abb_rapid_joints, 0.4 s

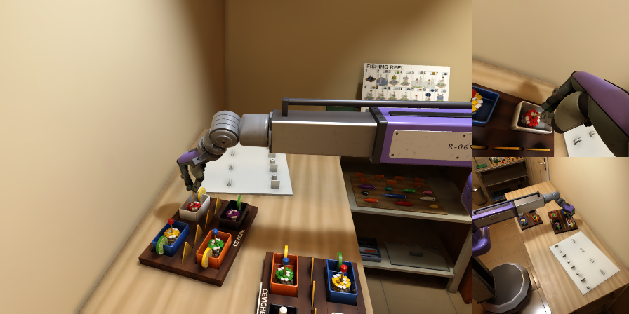R joints -5 88 191 -25 -57 38, 828 10 109, 1 -6 -100, 90 -44 4, 3, tips 15 38 122, 23 52 120, 6 59 124, -8 29 64, -17 31 57. Torso joints 687. Base. Camera 536 736 599, 20 -86 -46, -97 -23 1
MoveAbsJ [-4.9,88.3,190.8,-25.2,-57.0,37.7], vmax, fine, tool0;
g_MoveTo 2.5;
Set_thumb [14.7,37.7,122.0];
Set_index [23.3,51.7,120.3];
Set_middle [6.3,58.8,123.7];
Set_ring [-7.9,28.5,64.4];
Set_little [-17.1,30.8,56.8];
Set_torso [687.4];
Set_base [0.0,0.0,0.0];

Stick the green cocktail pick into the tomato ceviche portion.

MoveAbsJ [-5.0,88.0,190.8,-25.9,-56.9,38.2], vmax, fine, tool0;
g_MoveTo 0.0;
Set_thumb [13.4,48.8,118.0];
Set_index [23.1,50.7,120.2];
Set_middle [5.7,47.8,118.7];
Set_ring [-8.4,28.9,63.5];
Set_little [-16.8,30.9,57.9];
Set_base [0.0,0.1,0.0];
